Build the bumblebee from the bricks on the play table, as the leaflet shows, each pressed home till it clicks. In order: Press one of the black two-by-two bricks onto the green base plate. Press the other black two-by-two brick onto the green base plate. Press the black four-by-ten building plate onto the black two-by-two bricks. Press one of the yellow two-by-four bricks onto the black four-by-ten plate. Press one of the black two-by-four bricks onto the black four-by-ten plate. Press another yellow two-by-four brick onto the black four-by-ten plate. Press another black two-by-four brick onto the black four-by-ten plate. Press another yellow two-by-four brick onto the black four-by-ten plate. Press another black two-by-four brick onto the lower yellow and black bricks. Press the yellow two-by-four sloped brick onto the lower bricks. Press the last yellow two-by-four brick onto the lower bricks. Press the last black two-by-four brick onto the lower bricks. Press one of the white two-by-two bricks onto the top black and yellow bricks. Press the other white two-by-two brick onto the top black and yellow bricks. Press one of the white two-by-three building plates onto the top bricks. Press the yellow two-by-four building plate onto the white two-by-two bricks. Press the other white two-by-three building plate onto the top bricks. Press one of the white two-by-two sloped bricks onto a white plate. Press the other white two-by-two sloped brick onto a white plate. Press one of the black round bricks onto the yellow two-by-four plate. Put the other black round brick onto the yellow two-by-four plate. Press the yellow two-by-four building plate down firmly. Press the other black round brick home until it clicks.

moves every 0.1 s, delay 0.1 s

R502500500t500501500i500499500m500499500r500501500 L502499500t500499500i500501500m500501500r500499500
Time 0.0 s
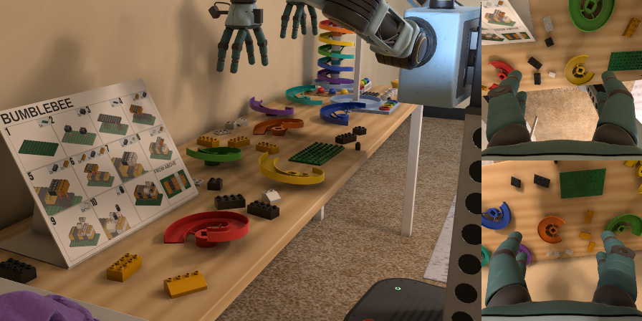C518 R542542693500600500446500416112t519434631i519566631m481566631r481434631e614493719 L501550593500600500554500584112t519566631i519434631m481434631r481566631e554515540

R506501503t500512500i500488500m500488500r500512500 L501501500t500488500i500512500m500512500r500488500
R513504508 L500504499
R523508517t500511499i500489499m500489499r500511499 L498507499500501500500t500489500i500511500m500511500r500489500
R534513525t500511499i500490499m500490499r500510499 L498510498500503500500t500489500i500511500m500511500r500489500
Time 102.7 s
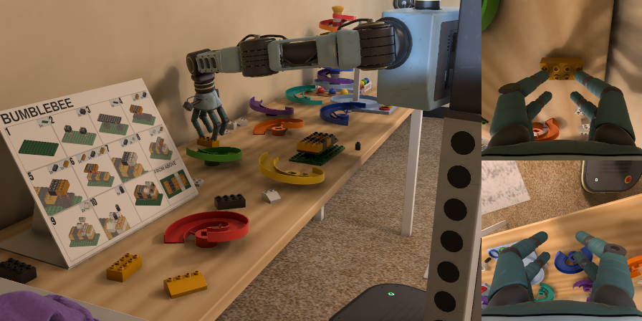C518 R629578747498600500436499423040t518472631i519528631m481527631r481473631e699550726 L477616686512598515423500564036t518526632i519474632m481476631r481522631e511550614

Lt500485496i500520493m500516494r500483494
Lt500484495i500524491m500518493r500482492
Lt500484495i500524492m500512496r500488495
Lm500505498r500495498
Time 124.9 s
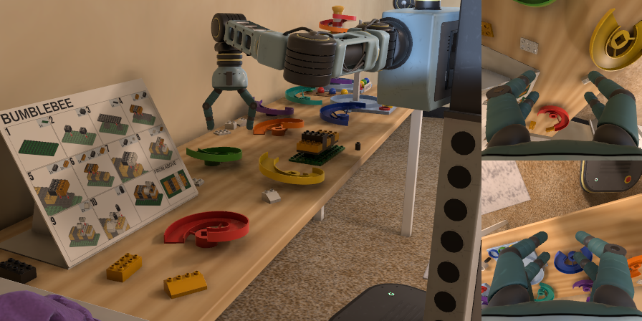C518 R629578747498600500436499423040t518472631i519528631m481527631r481473631e699550726 L492586587501599487600499503076t519546631i519454631m481454631r481546631e534541532

L464507434499487501500
L468507432499487501500
L471507431499488501500
L476506434499491501500e507502497
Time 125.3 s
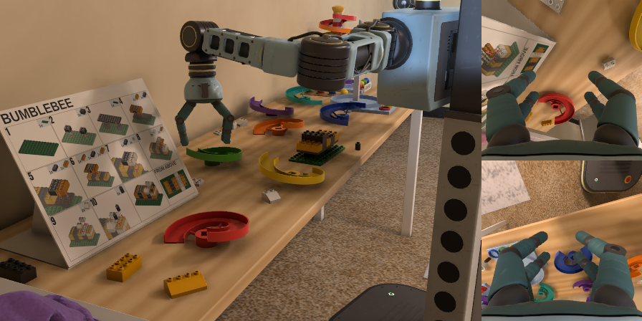C518 R629578747498600500436499423040t518472631i519528631m481527631r481473631e699550726 L479589564503599487598499520076t519546631i519454631m481454631r481546631e540542529

L480505440499493501500e503503498
L485505449
L488504457
L492502468499499501500
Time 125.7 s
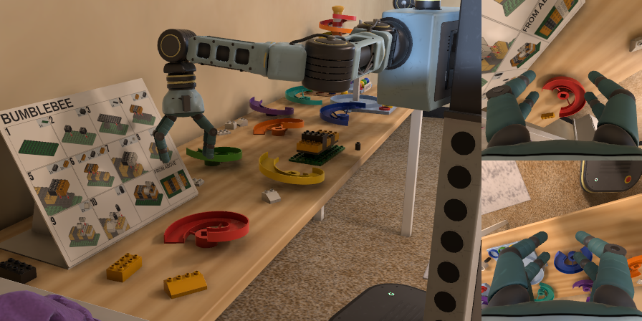C518 R629578747498600500436499423040t518472631i519528631m481527631r481473631e699550726 L471591543505599487596499529076t519546631i519454631m481454631r481546631e541542528

L495501477
L498501487
L499500494
hold
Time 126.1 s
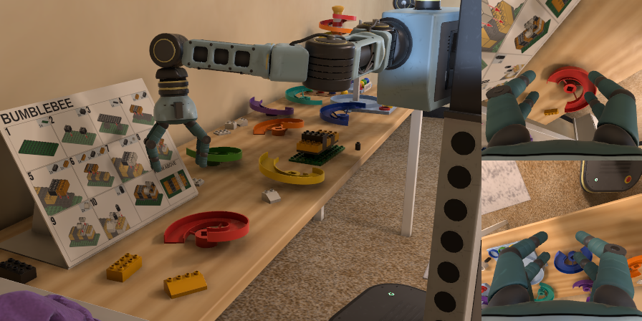C518 R629578747498600501436499423040t518472631i519528631m481527631r481473631e699550726 L469592533505599487595499530076t519546631i519454631m481454631r481546631e541542528

hold
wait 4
L501499501
hold
hold
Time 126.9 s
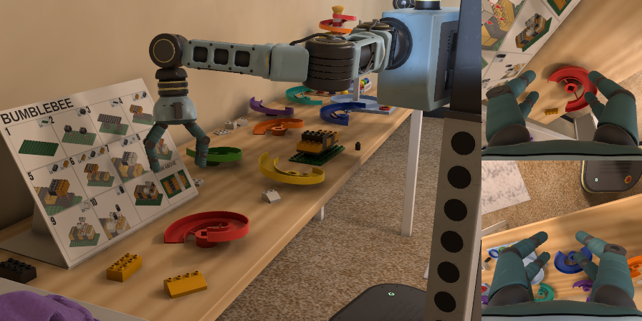C518 R629578747498600501436499423040t518472631i519528631m481527631r481473631e699550726 L469592533504599486595500530076t519546631i519454631m481454631r481546631e541542528

hold
B500501501
B499508508
L501500499 B496522521
B493536536
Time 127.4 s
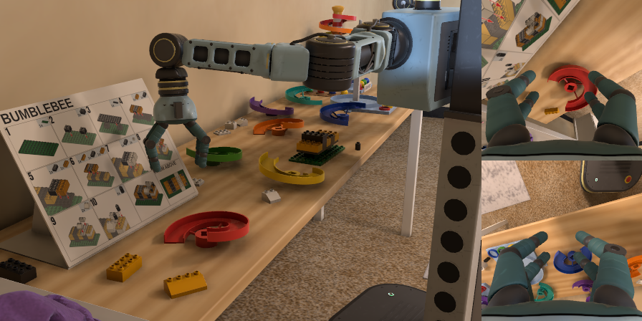C518 R628578747498600500437499423040t518472631i519528631m481527631r481473631e697550726 L469591532504599486595500531076t519546631i519454631m481454631r481546631e541542526

B491547547
B490554553
B490555554
B491549549
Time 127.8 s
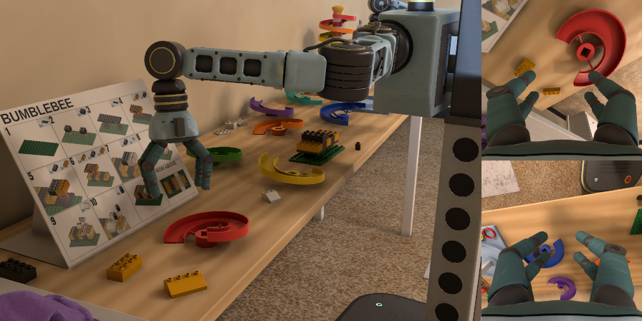C518 R603578728498600500447499415040t518472631i519528631m481527631r481473631e675550717 L473592495506599487590500543076t519546631i519454631m481454631r481546631e546542499

B493539540
B495526526
B498511511
hold
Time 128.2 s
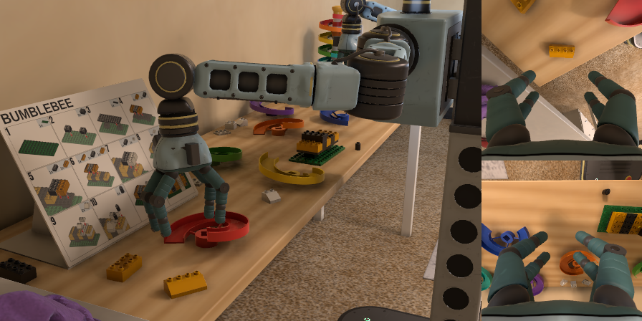C518 R581578708498600501458500409040t518472631i519528631m481527631r481473631e654550707 L481592461508599488585500553076t519546631i519454631m481454631r481546631e553542475

hold
hold
hold
hold
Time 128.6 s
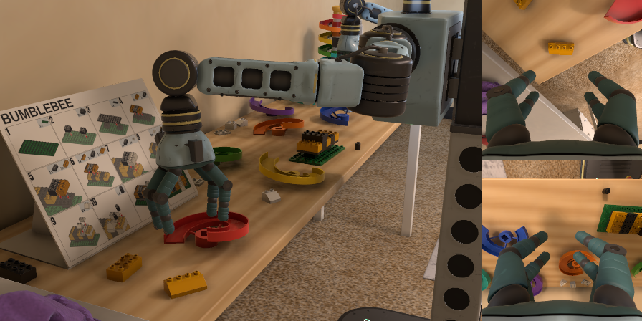C518 R582579710498600500458499409040t518472631i519528631m481527631r481473631e654550707 L481591462508599488585500553076t519546631i519454631m481454631r481546631e553542475

hold
hold
hold
hold
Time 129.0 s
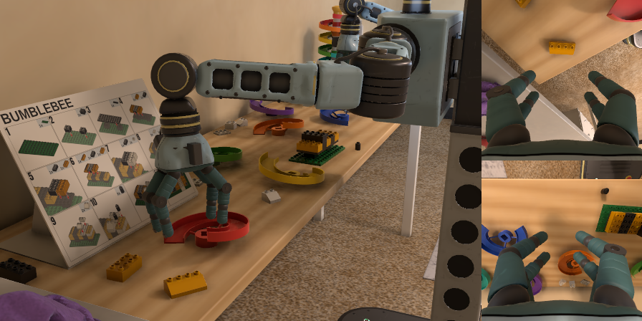C518 R581578709498600500458499409040t518472631i519528631m481527631r481473631e654550707 L481592461508599488585500553076t519546631i519454631m481454631r481546631e553542474

hold
L500507501
L500514501501501500500
L500524502501503501500
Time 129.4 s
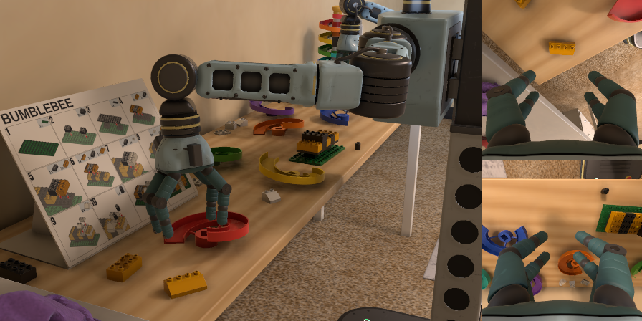C518 R581578709498600500458499409040t518472631i519528631m481527631r481473631e654550707 L481593461508599488585500553076t519546631i519454631m481454631r481546631e553542474

L500530502502504501500
L500531502
L500527501501502501500
L501521500
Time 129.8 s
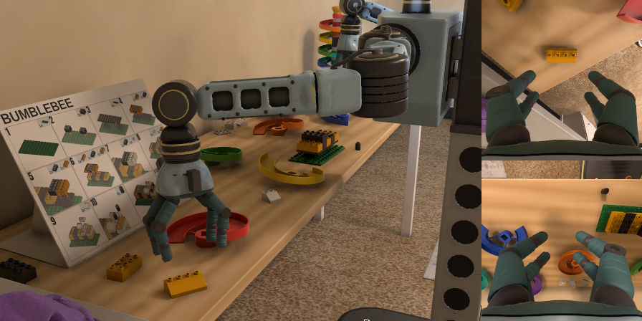C518 R581578709498600500458499409040t518472631i519528631m481527631r481473631e654550707 L481604462507599490587499550076t519546631i519454631m481454631r481546631e553542474

L501514500
L501507501
hold
hold
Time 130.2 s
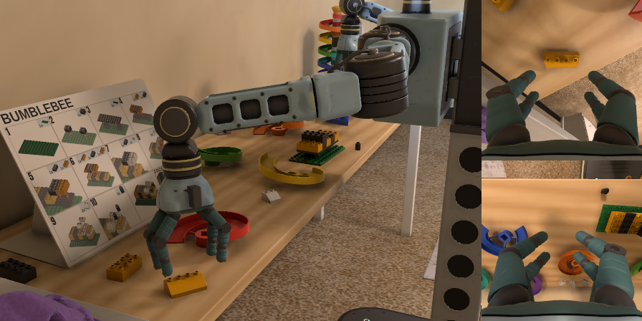C518 R581578709498600500458499409040t518472631i519528631m481527631r481473631e654550707 L481609462506599489587500550076t519546631i519454631m481454631r481546631e552542475

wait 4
L501506500
L500514499500501500500
L500520499
L500521499
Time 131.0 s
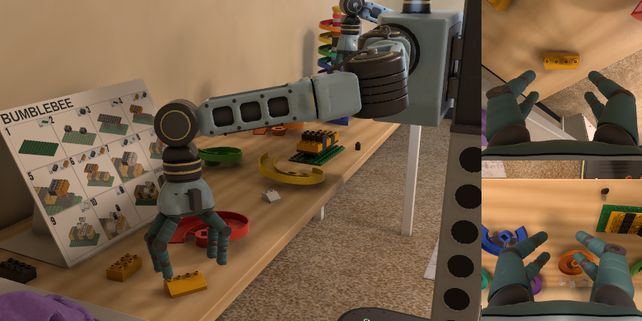C518 R581578709498600500458499409040t518472631i519528631m481527631r481473631e654550707 L481611462506599490587500549076t519546631i519454631m481454631r481546631e552542475

L501519500500500501500
L501515500
L501511500e499503501
L501507500e500503500
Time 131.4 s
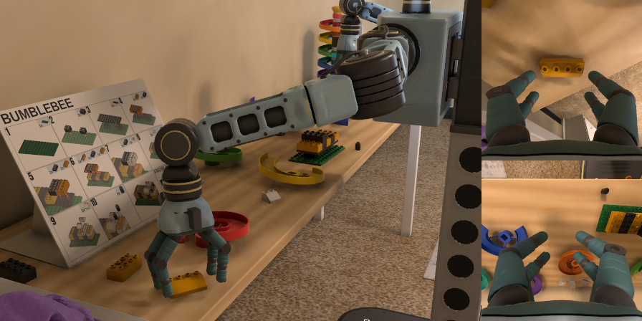C518 R581578709498600500458499409040t518472631i519528631m481527631r481473631e654550707 L480618462506599489587500549076t519546631i519454631m481454631r481546631e550542475

Le500502500
hold
hold
hold
Lt500488500i500511500m500512500r500488500
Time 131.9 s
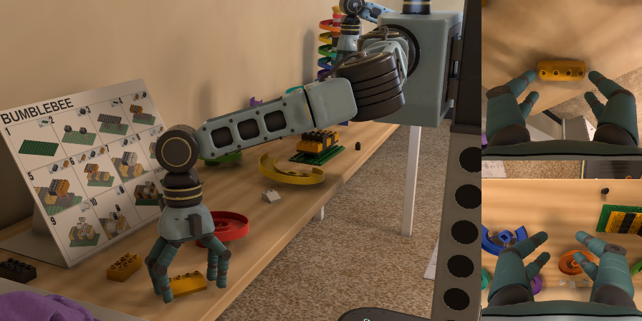C518 R581578709498600500458499409040t518472631i519528631m481527631r481473631e654550707 L480620462506599489587500549076t519546631i519454631m481454631r481546631e550543475

Li500512500
Lt500489500i500511500m500512500r500488500
Lt500500499i500499500m500512500r500488500
Lt500501500m500512500r500488500
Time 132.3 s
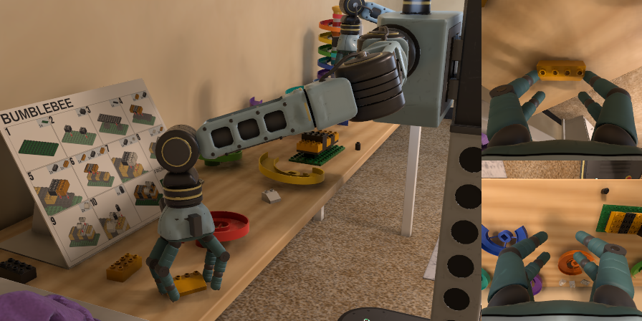C518 R581578709498600500458499409040t518472631i519528631m481527631r481473631e654550707 L481620462506599489587500549060t519537631i519461631m481466631r481534631e550543475

Lt500486498i500521497m500518496r500482496
Lt500472493i500542487m500533486r500467486
Lt500462486i500555474m500542474r500458474
Lm500530480r500470480
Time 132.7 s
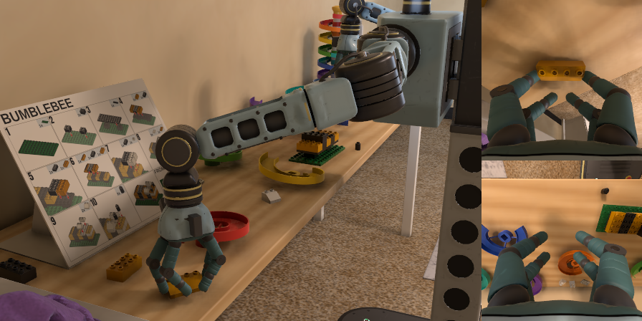C518 R581578709498600500458499409040t518472631i519528631m481527631r481473631e654550707 L481620462506599489587500549057t519535631i519462631m481493624r481508625e550543475

Lt500460484i500558469m500523484r500477484
Li500558470m500523485r500477485
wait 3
L501492500
L501484500
L501473501
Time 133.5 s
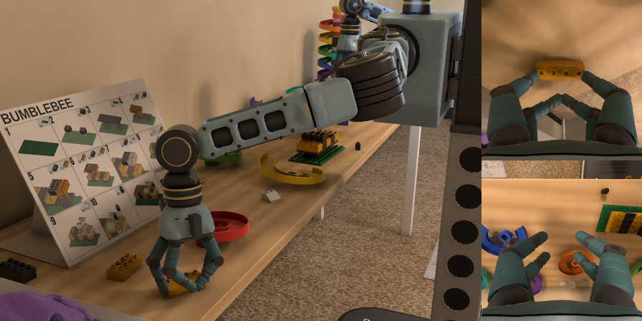C518 R581578709498600500458499409040t518472631i519528631m481527631r481473631e654550707 L481619462506599489587500549056t519534630i519462631m481495624r481505624e550543475

L501465503500501500500
L503457510e510499498
L506454520500503500500e511501497
L511458536500504500500e513502497
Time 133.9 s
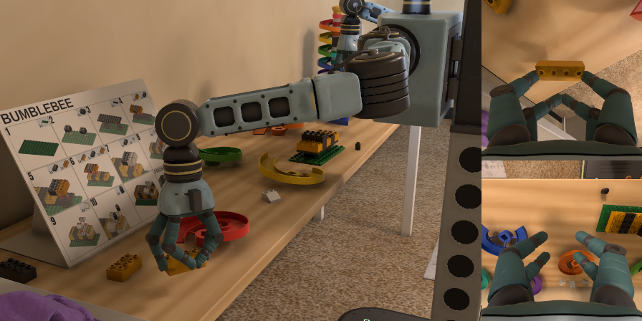C518 R581578709498600500458499409040t518472631i519528631m481527631r481473631e654550707 L481608463505599489588501548056t519534630i519462631m481495624r481505624e553542474

L515465551500506500500e512500497
L517475562501508499500e507501499
L519483567501510499500e502501500
L519489569501510499500e499501500
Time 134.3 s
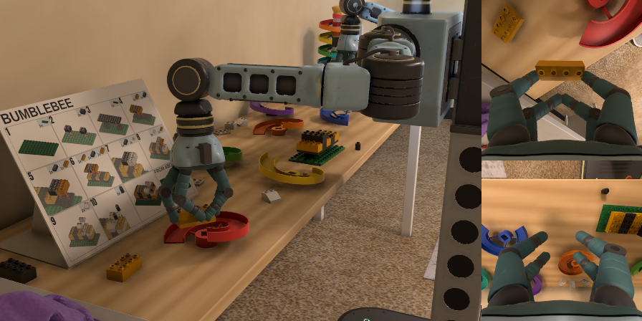C518 R581578709498600500458499409040t518472631i519528631m481527631r481473631e654550707 L485595479504599489591501542056t519534630i519462631m481495624r481505624e558542473

L520493569501511499500e493498501
L520495570501511499500e486498503
L520497570501511499500e480499505
L520497571501511499500e473499507
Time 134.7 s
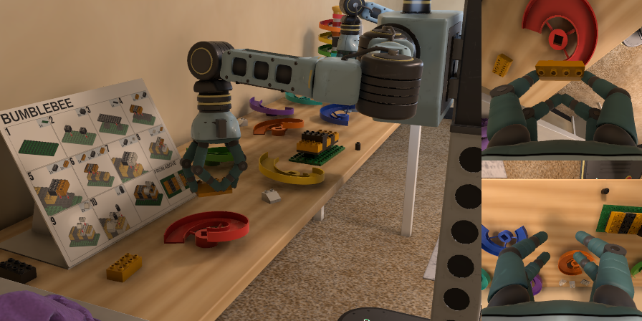C518 R581578709498600500458499409040t518472631i519528631m481527631r481473631e654550707 L491592503503599488596501530056t519534630i519462631m481495624r481505624e556542474

L520498570501511499500
L520499570501511499500
L520499570501511499500
L520500571501511499500
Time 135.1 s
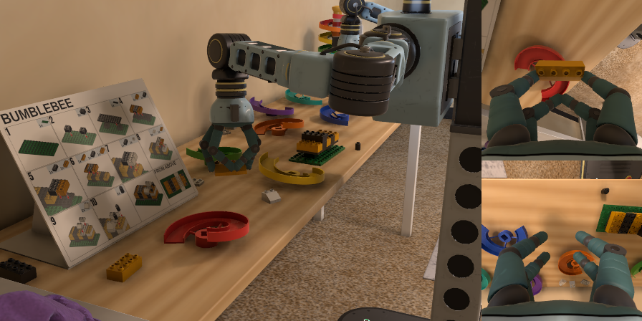C518 R581578709498600500458499409040t518472631i519528631m481527631r481473631e654550707 L497591528501599487599501517056t519534630i519462631m481495624r481505624e545541477

L520500571502511500500
L521500570502511500500
L521500570501511499500e447493548
L521500570501511499500
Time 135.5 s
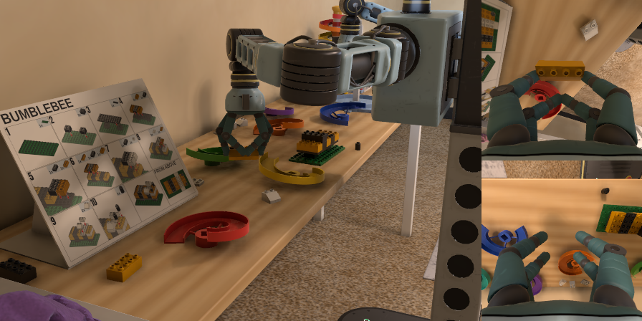C518 R581578709498600500458499409040t518472631i519528631m481527631r481473631e654550707 L503591553500599487600501503056t519534630i519462631m481495624r481505624e526540488

L520500570501511499500
L520500570501511500500
L521501570501510500500
L521501570502509500500e475496572
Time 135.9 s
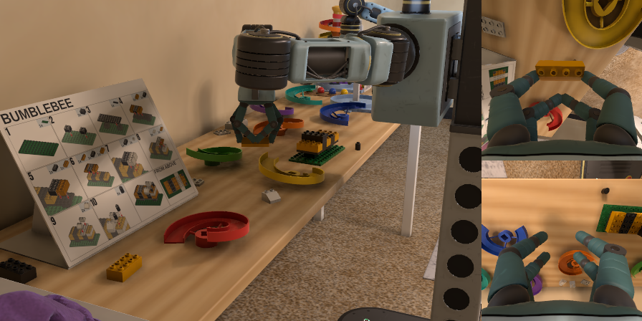C518 R581578709498600500458499409040t518472631i519528631m481527631r481473631e654550707 L509591578499599487599500490056t519534630i519462631m481495624r481505624e509537509

L520501568502508500500e483496571
L518500563501507500500e491495568
L517500556501505500500
L514501548
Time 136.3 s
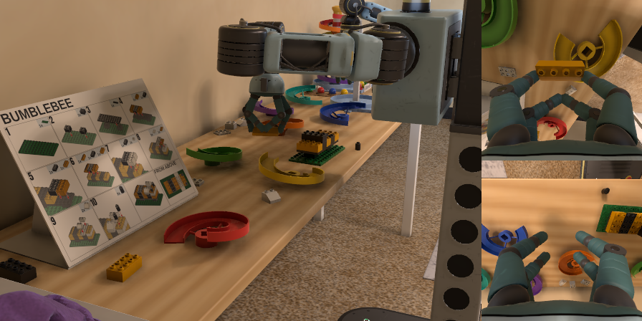C518 R581578709498600500458499409040t518472631i519528631m481527631r481473631e654549707 L515591600497599488598500480056t519534630i519462631m481495624r481505624e501536535

L512500539502502500500
L509500528
L507500520
L504500511
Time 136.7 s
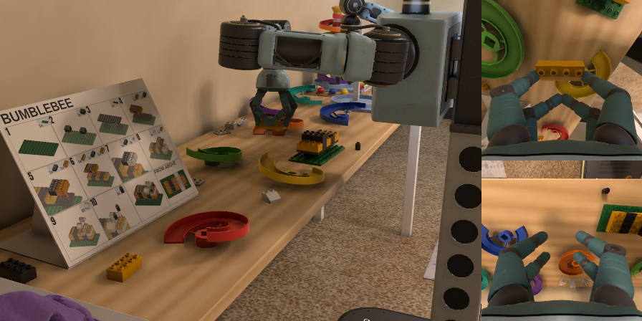C518 R581578709498600500458499409040t518472631i519528631m481527631r481473631e654550707 L519591617497599488597500477056t519534630i519462631m481495624r481505624e501536551

hold
hold
hold
hold
hold
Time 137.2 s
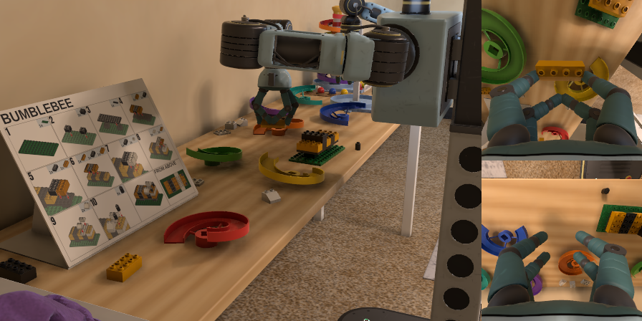C518 R581578709498600500458499409040t518472631i519528631m481527631r481473631e654550707 L520591621497599489597500476056t519534630i519462631m481495624r481505624e502536553

L500500498
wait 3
B500500499
B497499490
B491498473
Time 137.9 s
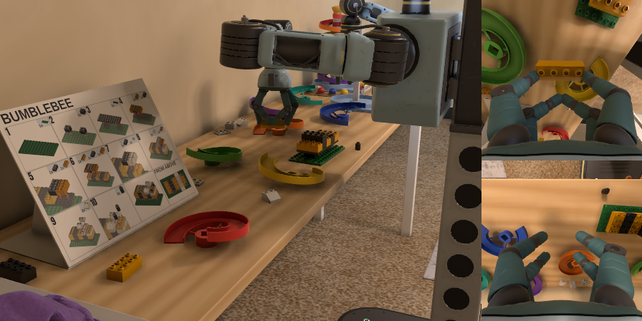C518 R581578709498600500458499409040t518472631i519528631m481527631r481473631e654550707 L520591621497599489597500476056t519534630i519462631m481495624r481505624e502536553

L502499499500500500500 B485497456
B481496444
B480496438
B481496440
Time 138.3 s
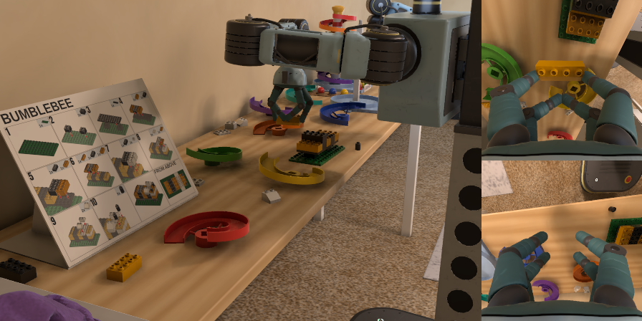C518 R606578710498600500446499416040t518472631i519528631m481527631r481473631e673550699 L533591631496599489593500463056t519534630i519462631m481495624r481505624e504536565

B484497449
L498500498 B488498464
B494499482
hold
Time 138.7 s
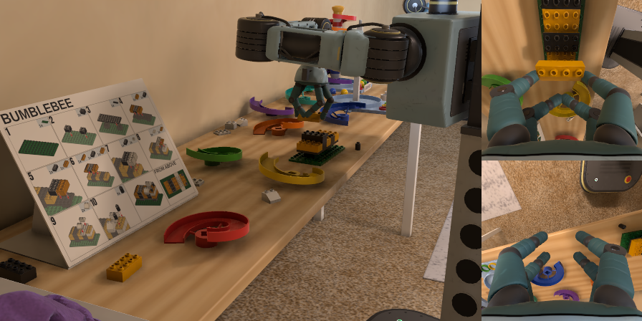C518 R628578708498600500435499424040t518472631i519528631m481527631r481473631e696550687 L545591640494599490587500451056t519534630i519462631m481495624r481505624e509536579

hold
hold
hold
hold
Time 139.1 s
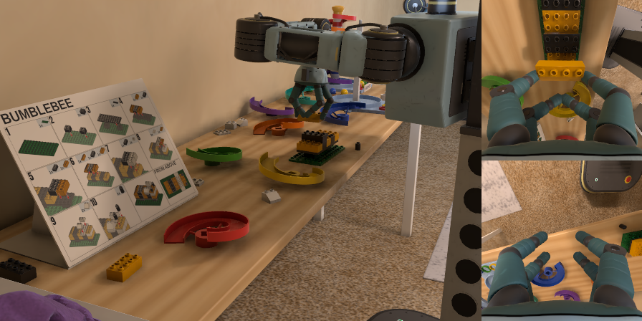C518 R628578708498600500435499424040t518472631i519528631m481527631r481473631e697550686 L545591640494599490587500451056t519534630i519462631m481495624r481505624e509536580

hold
hold
L499505498
L498511496
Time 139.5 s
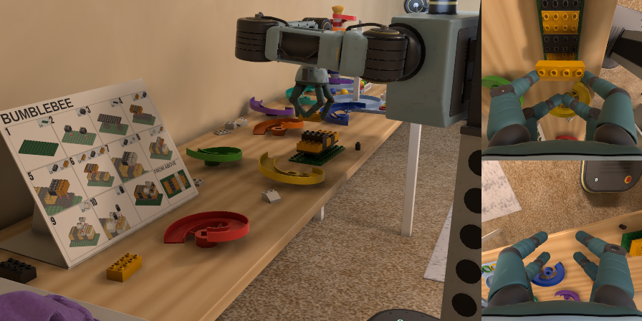C518 R628578708498600500435499424040t518472631i519528631m481527631r481473631e697550686 L545591640494599490587500451056t519534630i519462631m481495624r481505624e509536580

L499517496500499500500
L499519497
L500517499
L500512499
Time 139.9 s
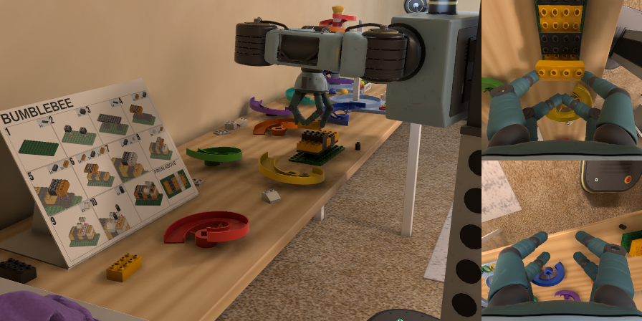C518 R628578708498600500435499424040t518472631i519528631m481527631r481473631e697550686 L545597639494599490587500451056t519534630i519462631m481495624r481505624e508538579

L500507499
hold
L500500499
hold
